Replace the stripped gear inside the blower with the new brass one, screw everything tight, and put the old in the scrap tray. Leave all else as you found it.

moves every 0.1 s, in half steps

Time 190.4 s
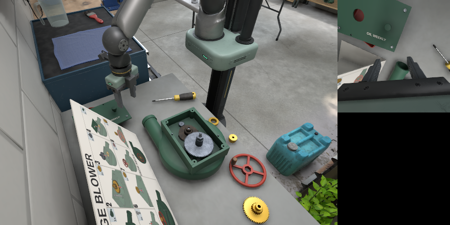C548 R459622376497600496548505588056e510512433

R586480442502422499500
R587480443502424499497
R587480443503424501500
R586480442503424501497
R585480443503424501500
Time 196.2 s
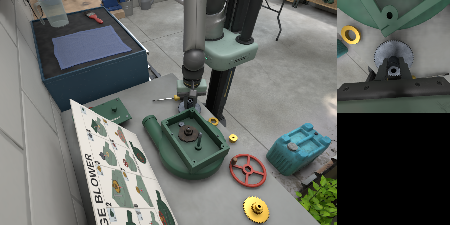C548 R517647391500600501400500496023e518508433

R501516502
R500506500
hold
hold
hold
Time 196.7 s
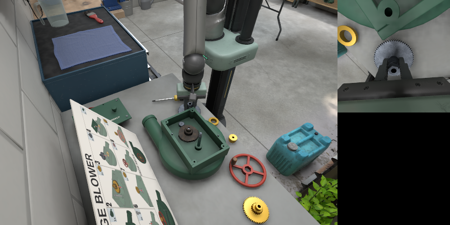C548 R517649391500600501400500496023e518510431

R500496500
hold
hold
hold
R500500500500500500516
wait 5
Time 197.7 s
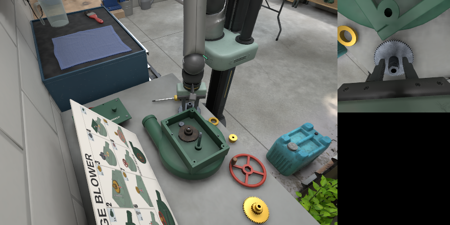C548 R517649391500600501400500496039e518510431

R501482502
R501458502
R500430500
R499410494
R499402482500502500500
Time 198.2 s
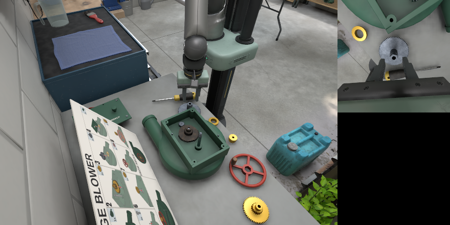C548 R517632390500600500400500497039e520501441

R496406465500504500500
R493424441502508499500
R489448418502512499497
R488482402500514500500
R488506398498516501497
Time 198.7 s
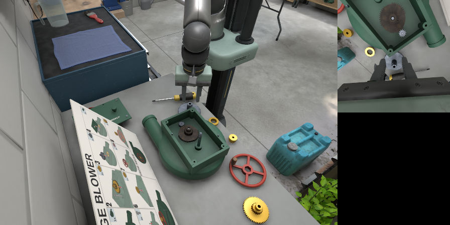C548 R514617369500600501400500507035e521501441

R489520399498516501500
R488526405500514500500
R491524426500510500500
R495518452498506501500
R497508476
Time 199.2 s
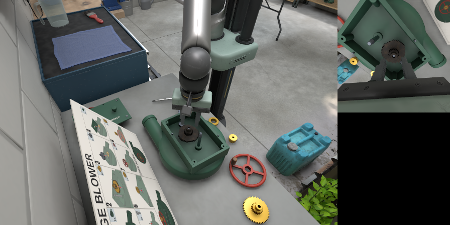C548 R512623349500600501401500517035e520515426

hold
hold
hold
R500512500
R500524500500502500500
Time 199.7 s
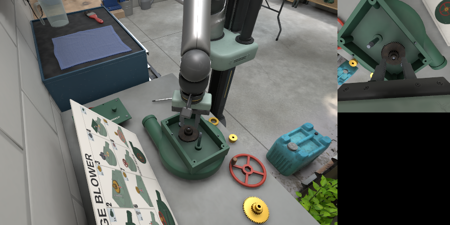C548 R512625349500600500401500517035e519516425

R500530500
R500528500
R501522502
R500512500
hold
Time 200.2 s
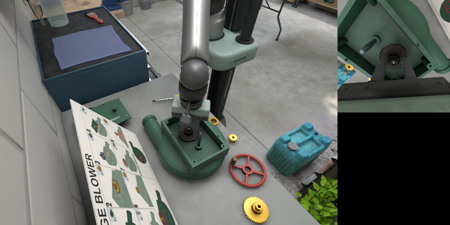C548 R512630349500600500402500518035e519519422

hold
R500500500499500498465
hold
R500500500500500500500
hold
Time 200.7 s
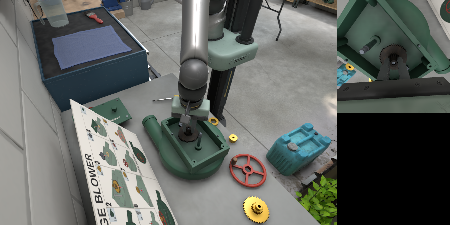C548 R512630349500600500402500518017e519519423

hold
hold
R500482500
R500464500
R500448500
R498440501
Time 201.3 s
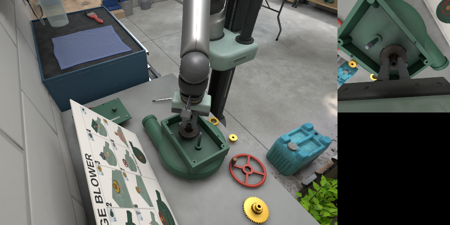C548 R512624349500600500402500518017e519516425

R492430507
R481430518500498500500
R456458540
R434490560500498500500
R424512571500498500500
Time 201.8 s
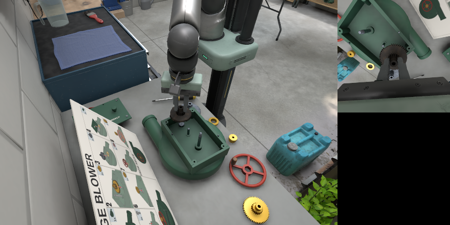C548 R503612358500600500401500516017e517507435

R425520573500496500500
R425524573
R422524572500498500500
R424524571500496500500
R425528570
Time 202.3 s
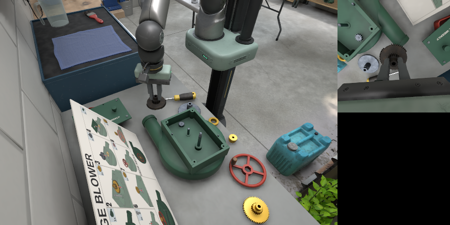C548 R481618378501600499401501513017e507504445

R429542565503498501500
R436558561
R449574547500498500500
R465584535
R481578518
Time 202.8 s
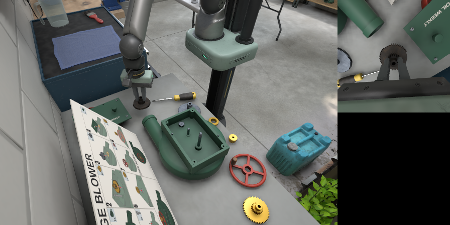C548 R466637393501600500401501511017e495512446

R491562508
R498540501
R500522500
R501508502
hold
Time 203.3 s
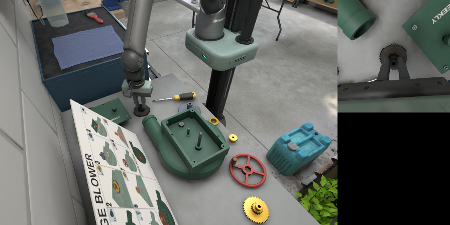C548 R464647394500600500401500511017e491518443

hold
R500500500500500500517
hold
hold
hold
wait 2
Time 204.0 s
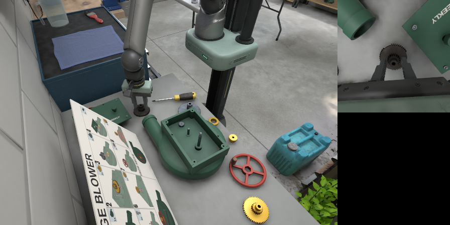C548 R464647394500600500401500511034e491518443

R500480500
R502456499500498500500
R506430494500494500500
R514412485503486501500
R530410468504472502500
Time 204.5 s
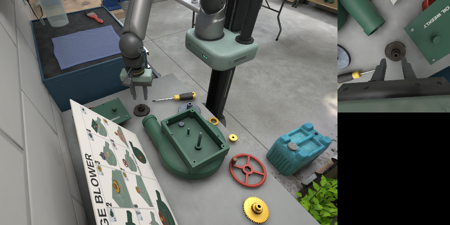C548 R467630391499600501400499503034e496510448

R546420452505460504500
R557442440508448505500
R566462431509440507500
R569478424509436507500
R572484422509436507500
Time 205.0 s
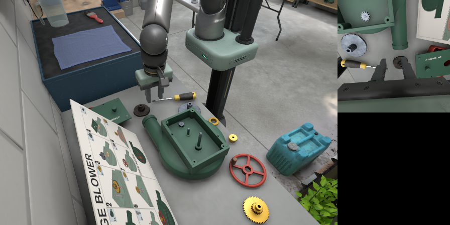C548 R484618373492600506413496450034e506507442

R572486422509436507500
R571484423510434508500
R571484423510434508500
R571484420509436507500
R570486421509436507500
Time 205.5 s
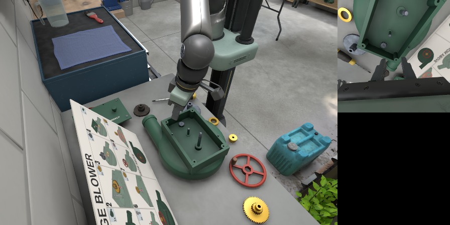C548 R504613351481598506460498408034e514514429

R570486421507434508500
R572484418501434509500
R572484418495436508500
R572484418493436509500
R571484416492434510500
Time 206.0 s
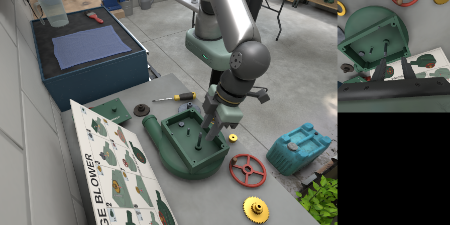C548 R524609328473596491523497403034e524523418

R574486414492434510500
R574486414492434510500
R575494416493434509500
R574506417493436509500
R573524419492438510500
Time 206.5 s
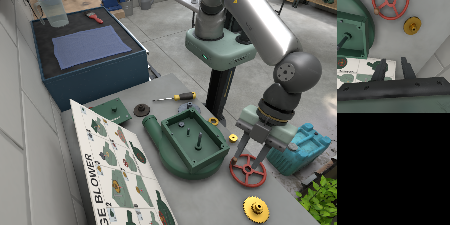C548 R545608304478593469576497436034e534535409

R569542424493442509500
R558566437494450506500
R545586450494460506500
R531594465495474503500
R518596480497484502500
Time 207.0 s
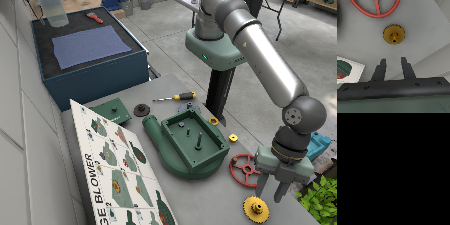C548 R558629291486590459595500469034e544557401

R507578489
R502554496
R502528499
hold
hold
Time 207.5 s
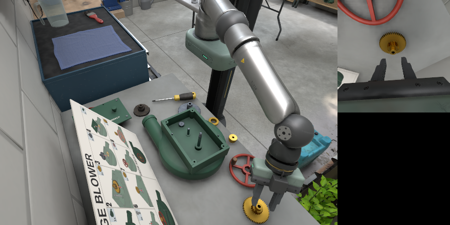C548 R559639290487590458596500471034e546565400

R498500501500498500500
hold
hold
R502512499
R502524499
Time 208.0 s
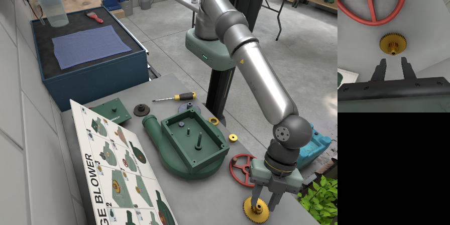C548 R559641290487590458596500472034e546566400

R502530499
R500528500
R500520500
R500512500
hold
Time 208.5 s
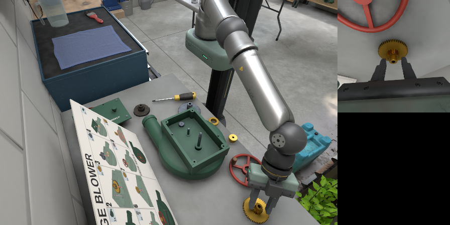C548 R559646290487590458596500472034e547570399

hold
R500500500500500500466
hold
hold
hold
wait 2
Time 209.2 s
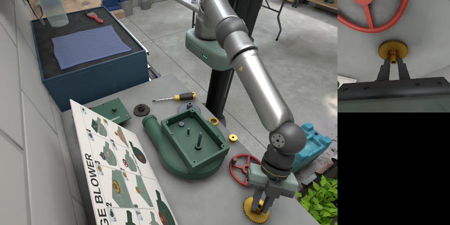C548 R559646289487590458596500471017e547570399

R500482500
R498460501500502500500
R492430507e474446506
R487410517500502500500
R475404531500504500500
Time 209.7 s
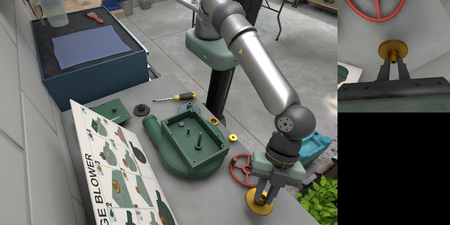C548 R557630292486590458595500470017e542559401

R464414545500506500500
R452428556500508500500
R447440567500510500500
R442452574502512499500
R438458576502512499500
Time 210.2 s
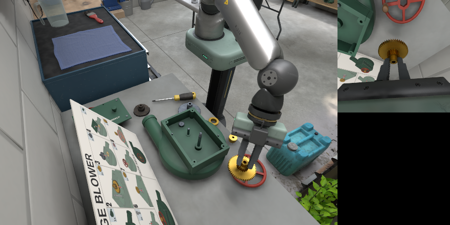C548 R543613310483590459592500461017e527531412

R437462575500512500500
R438462576500512500500
R438462576500510500500
R437462577500510500500
R438466579503512501500
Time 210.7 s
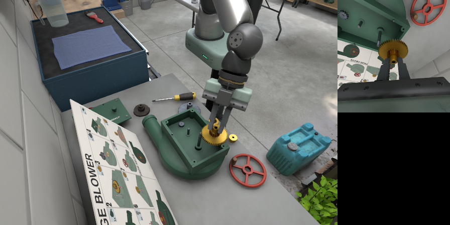C548 R525603331479590461588500452017e519510430

R438476579503512501500
R441506573500512500500
R447536564500510500500
R466560541500506500500
R483566522
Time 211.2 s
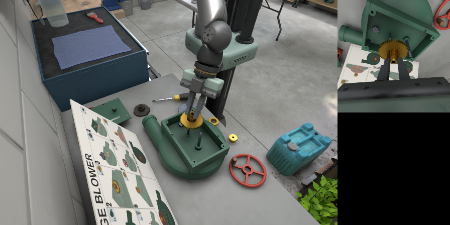C548 R512611347476590463583500445017e516503440

R495552508
R498532504
R498520501
R497514502
R498506501
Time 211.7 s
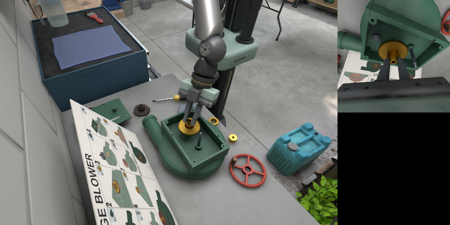C548 R511619348476590463583500445017e516506436

hold
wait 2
R500498500
R498500501500502500500
R498504501
R500506500
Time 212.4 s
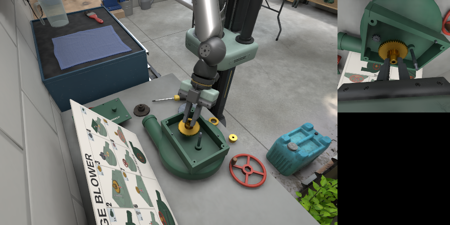C548 R511620348475590464583500444017e516507436

R500508500
R500508500
R501508502
R501510502
R500510500
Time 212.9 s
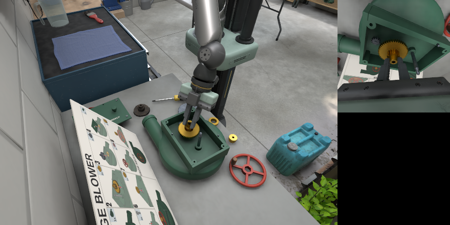C548 R511623348475590464583500444017e516508434

R500508500
R500508500e493508497
R501508502
R500508500
R500508500
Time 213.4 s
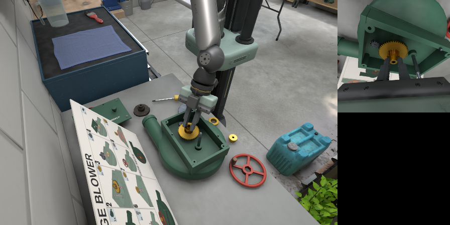C548 R511626348475590464583500444017e516510433

R500510500
R501510502
R501508502
R500508500
hold
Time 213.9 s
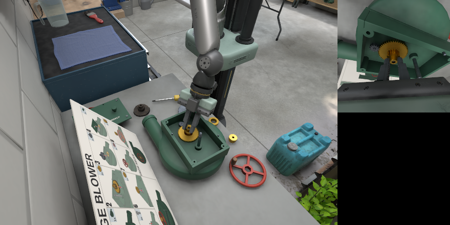C548 R511629348475590464583500444017e516511431

R500500500
hold
hold
R500502500500500500517
hold
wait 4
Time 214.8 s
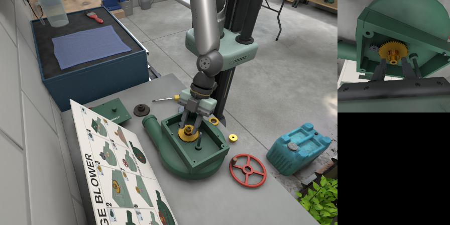C548 R511629348475590463583500444034e516511431

R500480500
R501460502502504499500
R502448515502520496500
R500446528503542493500
R501468541504562488500
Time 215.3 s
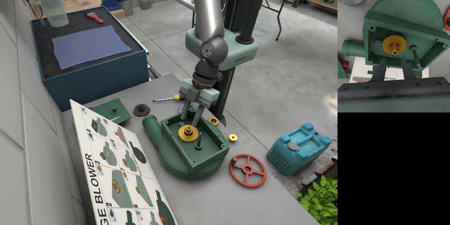C548 R511619351472591469572499431034e517506436

R504494549505576485500
R503506552507582484500
R504508554507584484500
R505508555508584486500
R508508553505582485500
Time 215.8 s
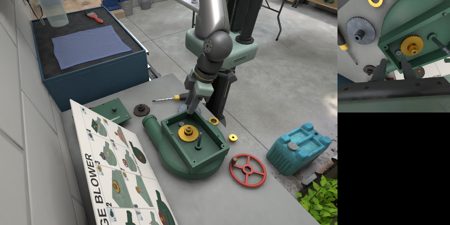C548 R512619366473596497502497400034e520504436

R510508552501586486500
R508508553495590487503
R508508553490592487500
R511506554486594488500
R510512552486594488500
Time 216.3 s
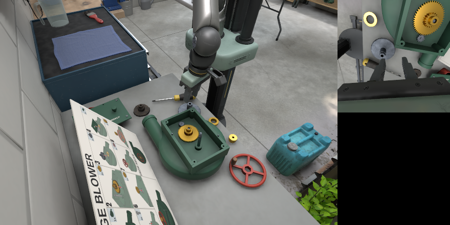C548 R515621380489599507424496435037e522500441

R508520549486592488500
R506548541489580490500
R506572534491562493503
R504568519495536496500
R501548506498512497500
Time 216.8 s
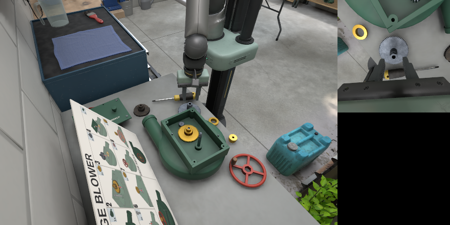C548 R517635390500600500400500495040e521501440

R501524502499502498500
R500506500
hold
hold
R499518498
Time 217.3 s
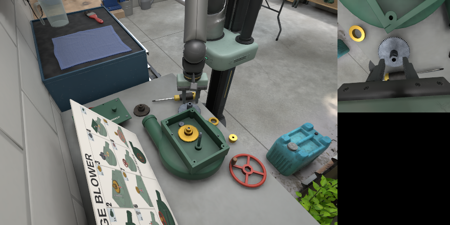C548 R517638391501600500400501496040e520503439

R499536498
R499544498
R498542501
R501532502
R502518499
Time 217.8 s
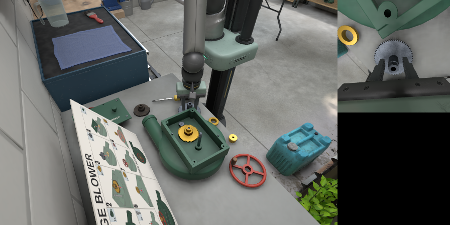C548 R517648390501600500400501496040e519509432

hold
hold
R498500501500500500460
hold
hold
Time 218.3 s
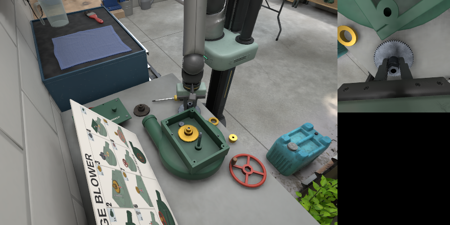C548 R517649390500600500400500496023e519510431

hold
hold
hold
R500482500500500500500
R500460500
R500430500
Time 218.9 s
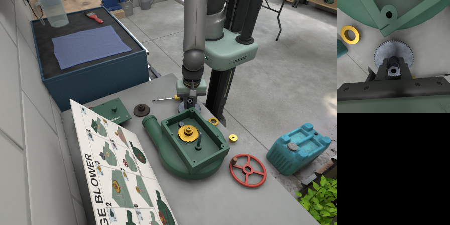C548 R517644391500600500400500496023e520507433

R500406500
R502394499
R501396497
R500402481500502500500
R501412462500504500500
